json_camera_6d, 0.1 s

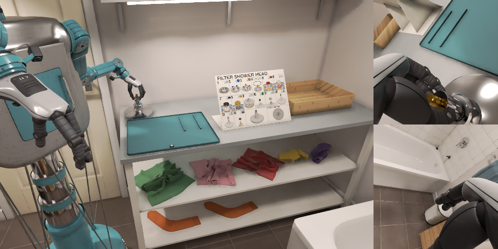R -222 44 434, 3 88 47, 88 20 -43, 96, tips 15 -12 123, 21 106 124, 4 106 125. L -307 -166 1513, 4 88 47, -99 -2 12, 25, tips 21 -27 124, 24 -68 125, 5 -66 124. Base. Camera 1465, -3 -88 -47
{"right": {"position": [-0.222, 0.044, 0.434], "rotation": [0.475, -0.426, 0.770, 0.879, 0.203, -0.431], "gripper": 0.096, "thumb": [0.015, -0.012, 0.123], "index": [0.021, 0.106, 0.124], "middle": [0.004, 0.106, 0.125]}, "left": {"position": [-0.307, -0.166, 1.513], "rotation": [-0.119, 0.471, -0.874, -0.992, -0.021, 0.124], "gripper": 0.025, "thumb": [0.021, -0.027, 0.124], "index": [0.024, -0.068, 0.125], "middle": [0.005, -0.066, 0.124]}, "base": [0.000, 0.000, 0.000]}

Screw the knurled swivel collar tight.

{"right": {"position": [-0.222, 0.043, 0.434], "rotation": [0.475, -0.426, 0.770, 0.879, 0.203, -0.431], "gripper": 0.096, "thumb": [0.015, -0.012, 0.123], "index": [0.021, 0.106, 0.124], "middle": [0.004, 0.106, 0.125]}, "left": {"position": [-0.308, -0.161, 1.514], "rotation": [-0.223, 0.458, -0.861, -0.974, -0.071, 0.214], "gripper": 0.010, "thumb": [0.015, -0.052, 0.116], "index": [0.022, -0.054, 0.121], "middle": [0.006, -0.057, 0.121]}, "base": [0.000, 0.000, 0.000]}
